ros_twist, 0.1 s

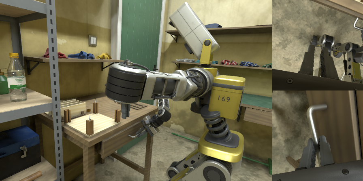R 346 70 714, 65 19 -74, 75 1 66, 10. L 287 280 917, 1 -6 -100, 10 -99 6, 14. Base. Camera -130 791 1182, 57 -79 -22, -80 -59 6

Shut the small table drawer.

right_twist: {linear: {x: 0.005, y: 0.000, z: 0.000}, angular: {x: 0.00, y: 0.00, z: 0.00}}
right_gripper: {position: 0.007}
left_twist: {linear: {x: 0.000, y: 0.000, z: 0.000}, angular: {x: 0.00, y: 0.00, z: 0.00}}
left_gripper: {position: 0.014}
cmd_vel: {linear: {x: 0.000, y: 0.000}, angular: {z: 0.00}}
